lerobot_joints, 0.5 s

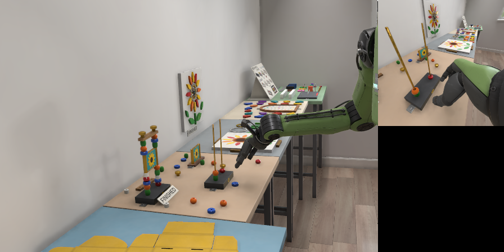R joints -12 48 106 -74 123, 450 -499 93, 55 -4 -84, -4 -100 2, 30, tips 15 16 125, 15 78 126, 7 44 75, -10 40 66. Torso joints 754. Base. Camera 401 894 554, 15 -96 -22, -99 -14 -6
{"j1.pos": -11.5, "j2.pos": 48.4, "j3.pos": 105.9, "j4.pos": -73.7, "j5.pos": 123.0, "grip.pos": 31, "thumb_x.pos": 14.9, "thumb_y.pos": 15.8, "thumb_z.pos": 124.6, "index_x.pos": 15.5, "index_y.pos": 78.0, "index_z.pos": 125.6, "middle_x.pos": 6.5, "middle_y.pos": 43.8, "middle_z.pos": 74.8, "ring_x.pos": -10.1, "ring_y.pos": 39.9, "ring_z.pos": 66.0, "t1.pos": 754.1, "forward.pos": 0.0, "left.pos": 0.0, "turn_left.pos": 0.0}

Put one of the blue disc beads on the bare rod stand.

{"j1.pos": -12.4, "j2.pos": 45.3, "j3.pos": 100.5, "j4.pos": -67.3, "j5.pos": 118.2, "grip.pos": 32, "thumb_x.pos": 15.0, "thumb_y.pos": 16.2, "thumb_z.pos": 124.6, "index_x.pos": 15.5, "index_y.pos": 78.1, "index_z.pos": 125.6, "middle_x.pos": 6.5, "middle_y.pos": 43.7, "middle_z.pos": 74.8, "ring_x.pos": -10.2, "ring_y.pos": 39.9, "ring_z.pos": 66.1, "t1.pos": 754.2, "forward.pos": 0.0, "left.pos": 0.0, "turn_left.pos": 0.0}
